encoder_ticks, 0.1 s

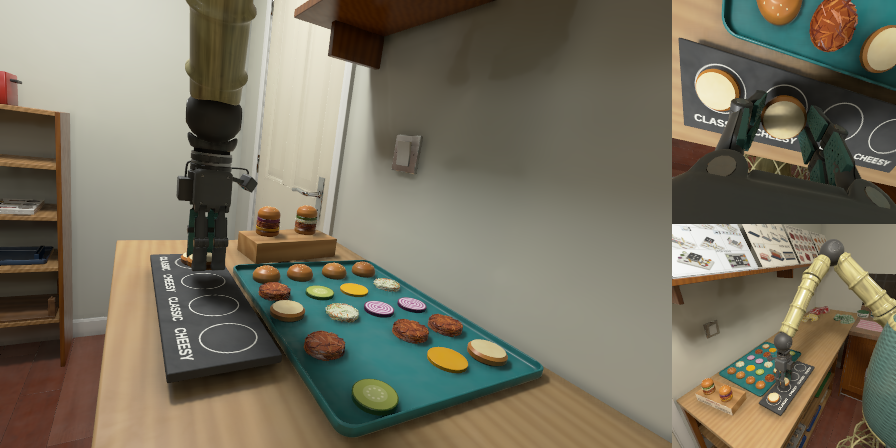R joints 135 4 41 119 -53 -39 80, 563 70 77, 0 0 -100, -6 -100 0, 54. Torso joints 672. Base. Camera 415 -539 285, 54 81 -21, 84 -53 14
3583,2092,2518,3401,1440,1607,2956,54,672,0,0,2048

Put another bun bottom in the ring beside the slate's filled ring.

3572,2078,2506,3398,1432,1625,2962,51,672,0,0,2048
